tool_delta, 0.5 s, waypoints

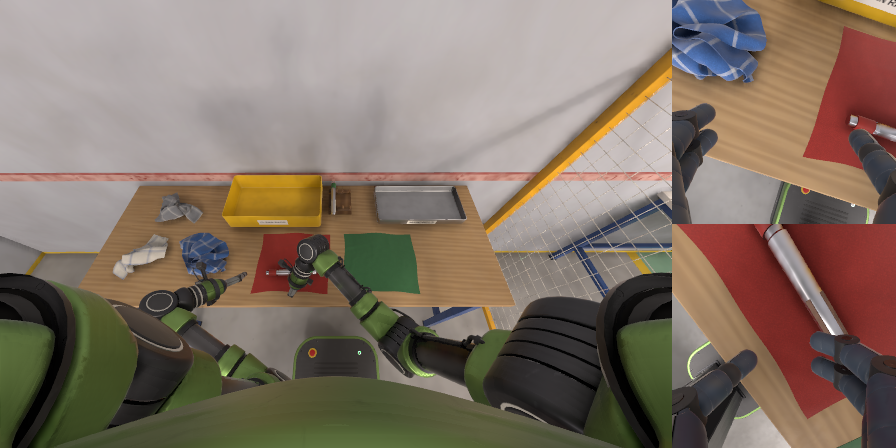R -135 820 255, -16 98 13, 46 -4 88, 44, tips 0 -31 145, 12 30 147, -12 30 146. L -380 750 243, -10 84 54, 97 -3 23, 111, tips 0 64 146, 12 -64 147, -12 -64 147. Base. Head 0 58. Camera 882, 0 85 53, 100 0 0

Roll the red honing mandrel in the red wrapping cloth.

R481507496496494538499t500499500m500500500 L485520512500487496481t500491500i500511500m500511500 B500500500 E497499
